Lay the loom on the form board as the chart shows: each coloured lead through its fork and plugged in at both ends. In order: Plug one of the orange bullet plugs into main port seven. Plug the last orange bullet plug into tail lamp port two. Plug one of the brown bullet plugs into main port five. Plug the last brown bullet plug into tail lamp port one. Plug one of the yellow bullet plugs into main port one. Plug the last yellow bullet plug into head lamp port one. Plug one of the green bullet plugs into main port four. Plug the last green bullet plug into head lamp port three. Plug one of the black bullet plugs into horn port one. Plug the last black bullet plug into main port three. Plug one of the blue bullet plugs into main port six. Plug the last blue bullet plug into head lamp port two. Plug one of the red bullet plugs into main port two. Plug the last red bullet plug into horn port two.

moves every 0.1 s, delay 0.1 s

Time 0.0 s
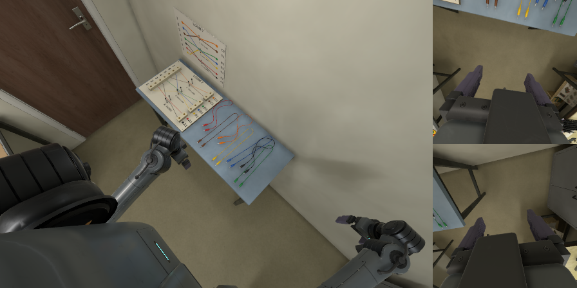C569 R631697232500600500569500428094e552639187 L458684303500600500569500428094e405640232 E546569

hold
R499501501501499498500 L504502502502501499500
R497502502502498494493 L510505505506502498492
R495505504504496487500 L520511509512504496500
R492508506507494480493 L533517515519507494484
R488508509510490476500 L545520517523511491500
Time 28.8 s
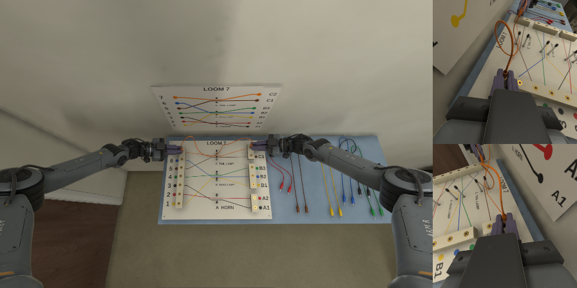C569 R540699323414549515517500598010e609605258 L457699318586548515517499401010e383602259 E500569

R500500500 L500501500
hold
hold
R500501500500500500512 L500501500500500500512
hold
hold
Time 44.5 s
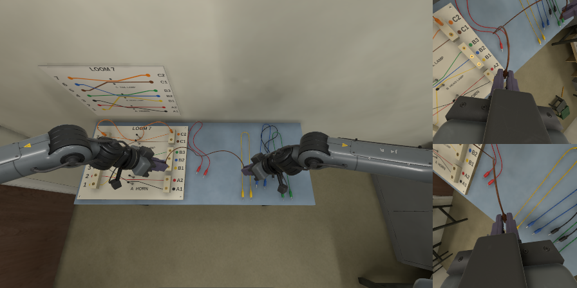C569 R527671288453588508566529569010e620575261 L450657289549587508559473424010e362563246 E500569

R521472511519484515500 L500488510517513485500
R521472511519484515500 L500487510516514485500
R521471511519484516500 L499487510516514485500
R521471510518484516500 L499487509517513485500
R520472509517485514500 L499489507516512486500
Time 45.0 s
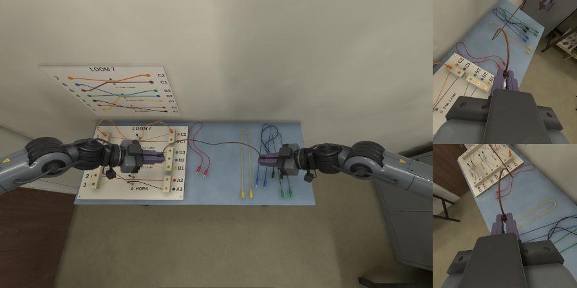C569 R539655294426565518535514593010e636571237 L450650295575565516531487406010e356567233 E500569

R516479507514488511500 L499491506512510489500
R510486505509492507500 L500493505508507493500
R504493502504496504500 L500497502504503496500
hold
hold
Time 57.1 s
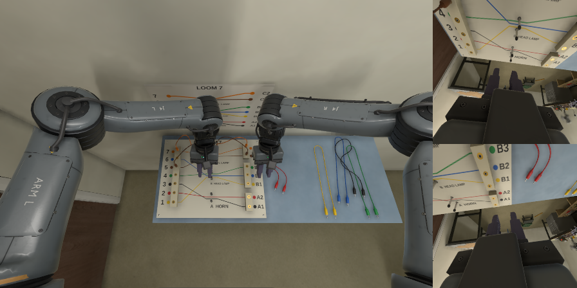C569 R543670282503586450600500506025e588567282 L486670282497587450600499493025e430571289 E500569

B492457500
B491451500
B490445500
B490441499
B489438499
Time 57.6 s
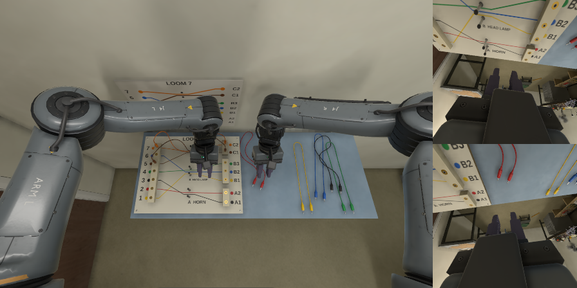C569 R543670282503586450600500506025e587567283 L487670282497587450600499493025e428571289 E500569

B489435500
B488433500
B488432500
B488432500
B488432500
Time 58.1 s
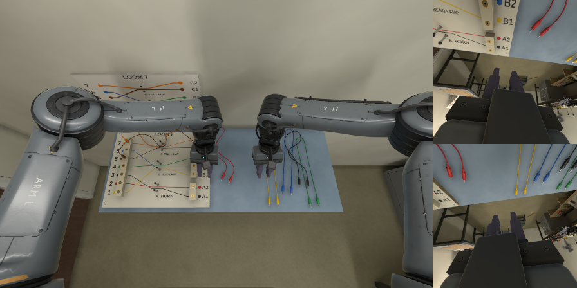C569 R543670282503586450600500506025e586567283 L487670282497587450600499493025e428571289 E500569

B488434499
B488437499
B489440500
B490444500
B491449500
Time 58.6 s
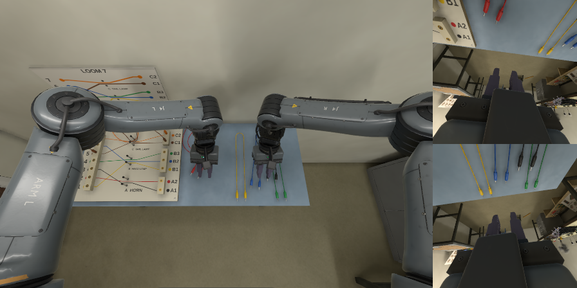C569 R543670282503586450600500506025e587567283 L487670282497587450600499493025e428571289 E500569

B492455500
B493461500
B494467500
B496475500
B497482500
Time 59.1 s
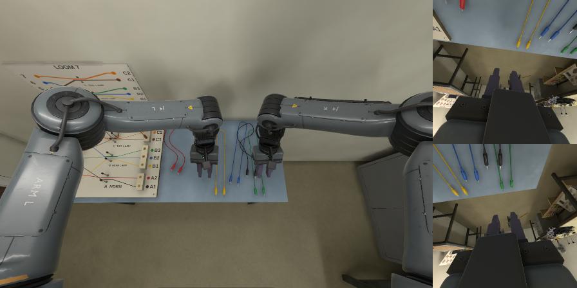C569 R543670282503586450600500506025e588567282 L487670282497587450600499493025e430571289 E500569

B498490500
hold
hold
hold
hold
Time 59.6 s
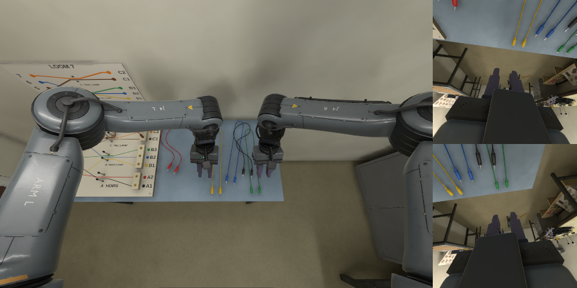C569 R543670282503586450600500506025e590567282 L486670282497587450600500493025e432571288 E500569

hold
hold
L501508500
L503517500500499500500
L506527500
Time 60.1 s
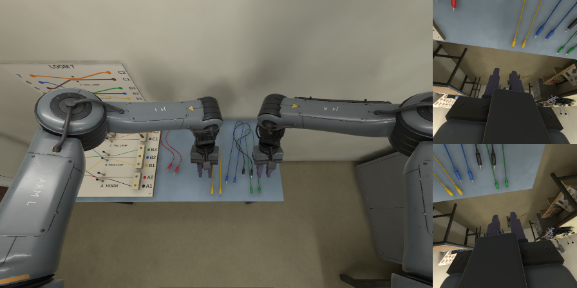C569 R543670282503586450600500506025e590567282 L487671283497587451600499493025e432572288 E500569

L507534501500499500500
L508538501500498500500
L507538501
L507537501501499500500
L507534501501499500500
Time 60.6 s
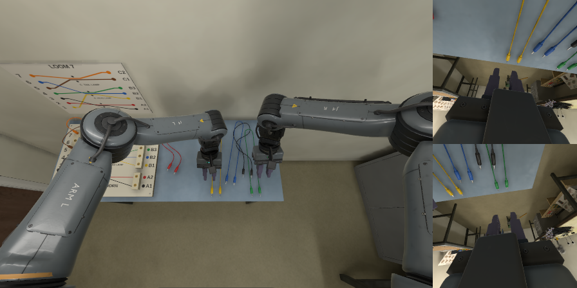C569 R543670282503586450600500506025e590567282 L491692283498586450600500496025e441585286 E500569

L506527500
L503518500501499500500
L501509501
hold
hold
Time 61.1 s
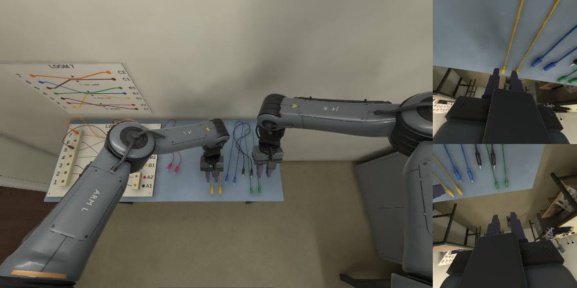C569 R543670282503586450600500506025e590567282 L493702283499587451600500497025e448594283 E500569

hold
L500505491
L500511482499500500500
L499515477e493517494
L499516479e492520492
L499514487e497515494
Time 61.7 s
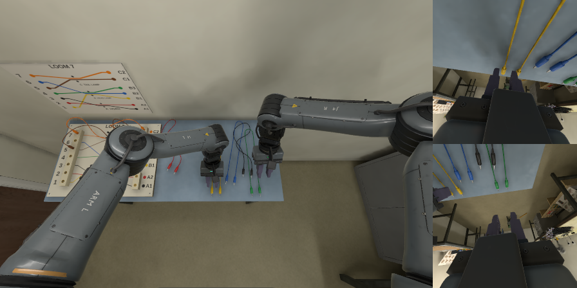C569 R543670282503586450600500506025e590567282 L493707277499587450600500497025e446598281 E500569

L500510495
L500505499
hold
L500501500500500500475
hold
hold
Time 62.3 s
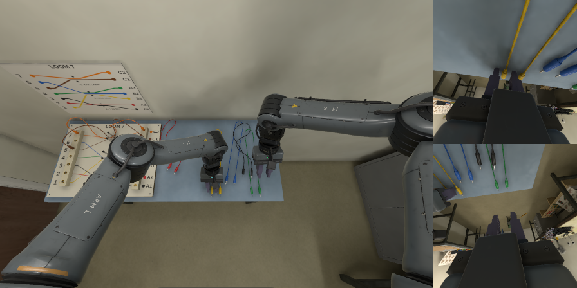C569 R543670282503586450600500506025e590567282 L493711273499587450600500497025e445602279 E500569

hold
hold
hold
hold
hold
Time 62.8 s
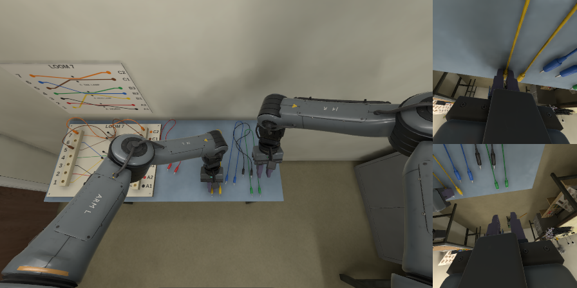C569 R543670282503586450600500506025e590567282 L493711273499587450600500497010e445602279 E500569

R492506500 L500491499
R482514500500501500500 L498480499
R470522500500502500500 L485472501
R464527501500503500500 L472470501500501500500
R460529500500503500500 L462474501
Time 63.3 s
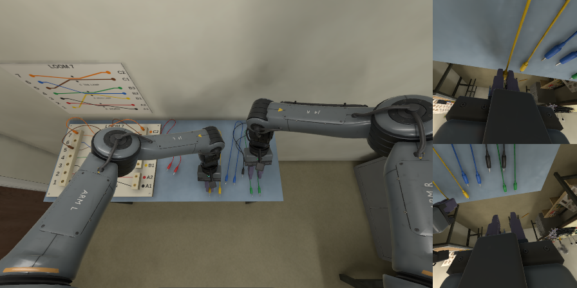C569 R534678282502586450600499504025e584572284 L489702273499587451600500497010e439598282 E500569

R461529500501503500500 L459480500499501500500
R462529501501503500500e463522501 L457483499e462482501
R462529501500503501500e461521499 L457483500499502500500
R463529501 L456483501
R466528500501502500500 L459485500500501501500
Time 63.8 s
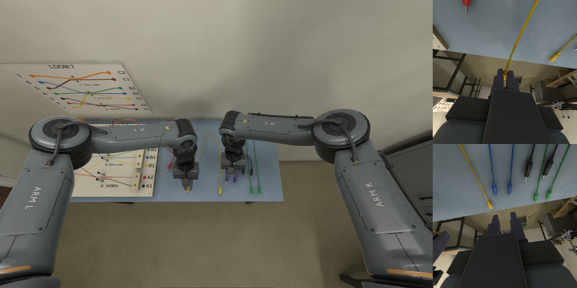C569 R512694283499586449600500498025e563585285 L466691273498587450600499494010e416588283 E500569

R475522500e472523491 L469489500500501501500
R486515500e482516493 L480492500
R496508501e492508496 L491496500
hold
R500500500
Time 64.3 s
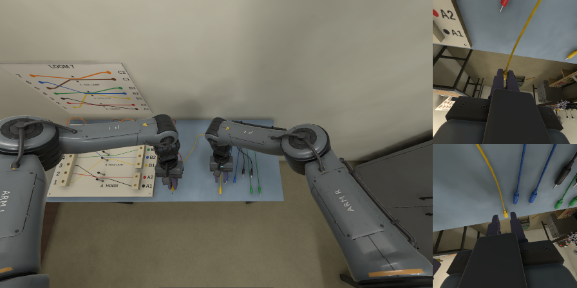C569 R503703283499587450600500497025e549595282 L453686273496587450600500493010e403582280 E500569

hold
hold
hold
hold
hold
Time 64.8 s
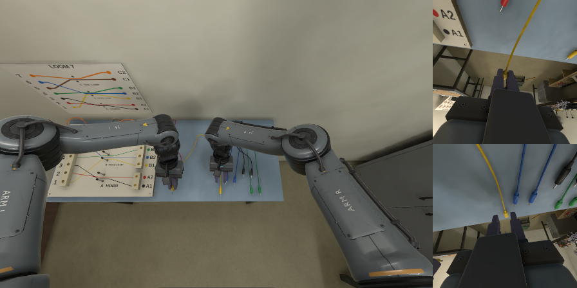C569 R503703283499587450600500497025e549595282 L453686273496587450600500493010e403582280 E500569

R499505491
R499511482
R500515478
R500516480500501500500
R499514487
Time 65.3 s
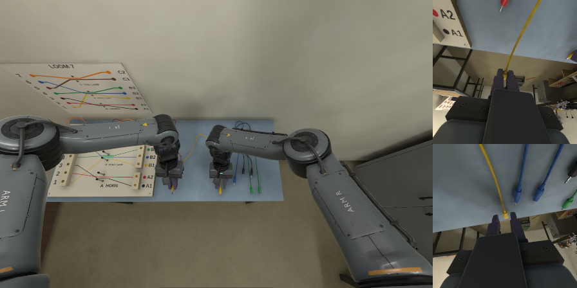C569 R502707276499587450600500497025e551599280 L453686273496587450600500493010e404582280 E500569

R500510494
R500505498
R500502500
hold
R500500501500500500475
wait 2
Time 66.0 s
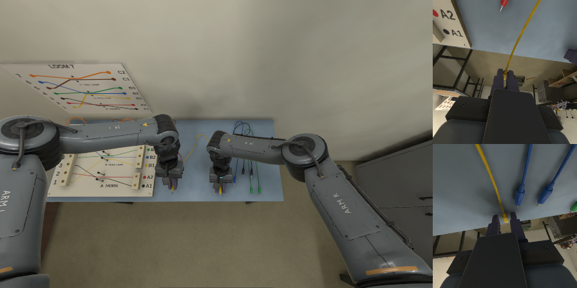C569 R502711273498587450600500496025e551602279 L453686273496587450600500493010e403582280 E500569

hold
hold
hold
hold
hold
R500492499 L499497501503503497500
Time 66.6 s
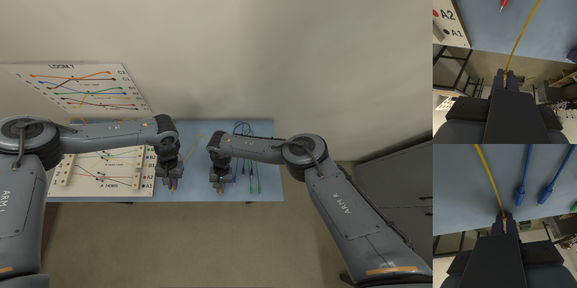C569 R502711273498587450600500496010e551602279 L453686273496587450600500493010e404582280 E500569

R501482500501499501500 L499494502506506494500
R508472502506494505500 L498490503510509490500
R515466503511490510500 L498487504514511487500
R520468504515487513500 L499484504516513485500
R521473504517485515500 L499484503516514485500
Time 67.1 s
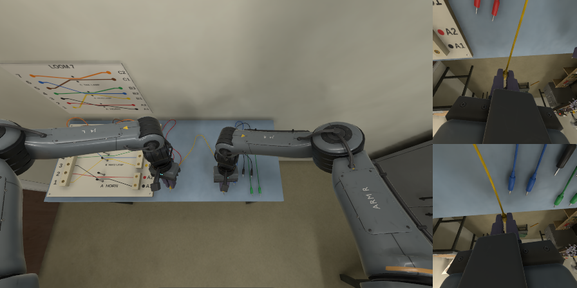C569 R507698274494592461599510508010e566594282 L452681275505594467596486476010e393578276 E500569

R521474504518484515500 L498484504517513485500
R521474504518485515500 L498483504516513485500e464488470
R520474503518485515500 L498482504516514485500
R521474504518484515500 L499483503516514485500
R521473504518484515500e557481467 L499482503517513485500
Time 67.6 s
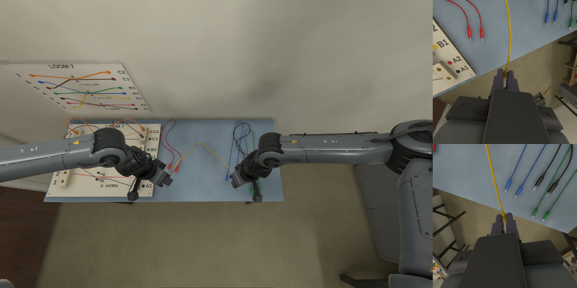C569 R518683276474596490586528543010e598581277 L451671277528596493579473446010e373571261 E500569

R521473503518485515500e555485459 L499482503517513485500
R520473503518485516500e553489451 L499482502516513485500
R520473503518484516500 L499482502516514485500
R521472503518484515500 L500481502517514485500
R521471502519484515500 L499480502517514485500
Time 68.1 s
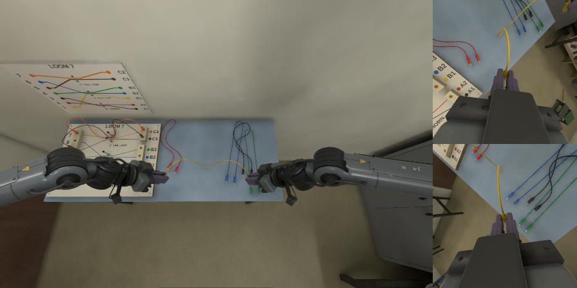C569 R529669278450586509563529573010e627574253 L451662278552585509557474422010e357570237 E500569

R520471502519484516500 L499480501516514485500
R520472501518484516500 L499480501516514485500
R521472501518484515500 L498479501516513485500
R520472501517485514500 L498480501516512485500
R516478500513488511500 L499485500512510489500
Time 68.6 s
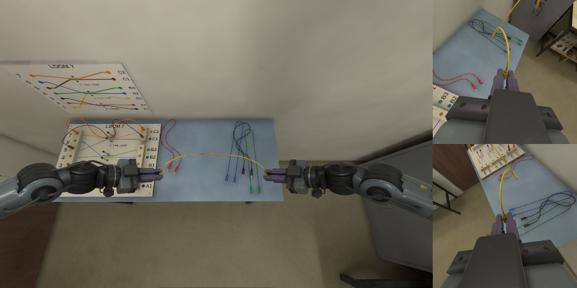C569 R541652279422560517528509596010e641570223 L450650279579560516526492404010e352569219 E500569

R511486501509492508500 L499491500508507493500
R505494501 L499495501504503496500
R501499500501499501500
hold
hold
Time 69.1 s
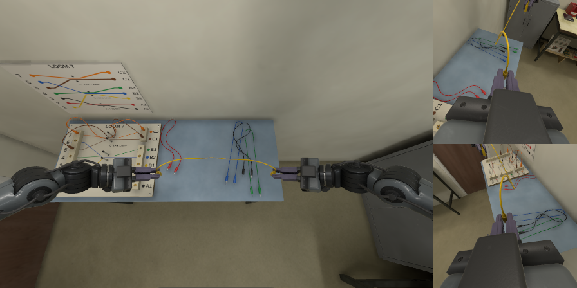C569 R545646279415550516518500598010e643569215 L450646279585550515517500402010e352569216 E500569

hold
B500501500
L500500500500501500500 B501504500
B501511500
B502519500
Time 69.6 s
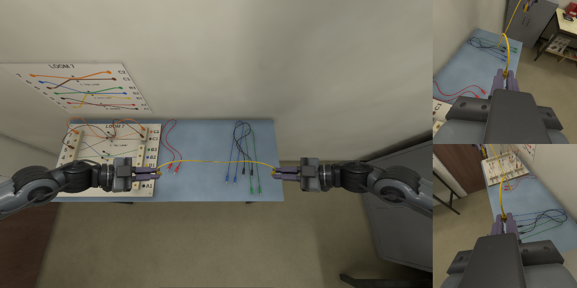C569 R545646279415551515518500598010e643569215 L450646279585550514517500401010e352569216 E500569

B503527500
B504534500
R499500500 L499500500 B505541500
B506547500
B506552500
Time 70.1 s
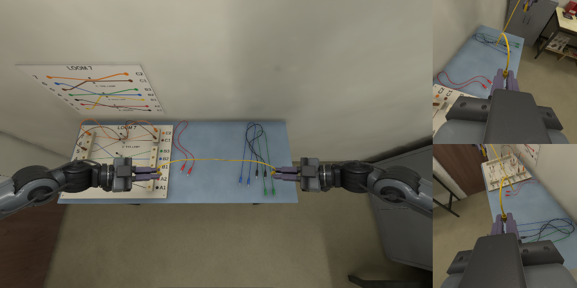C569 R545646279415551515518500598010e645569215 L450646279585550514516500401010e354569216 E500569

B506557500
B507561500
B508564500
B508567500
B508569500
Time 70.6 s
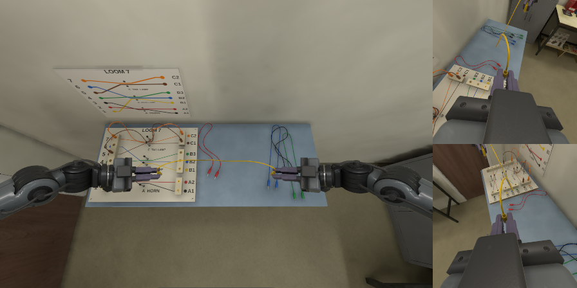C569 R545646279415551515518500598010e646569215 L450646279585550514516500401010e355569216 E500569

B508569500
B508569500
B508568500
B508566500
B507563500
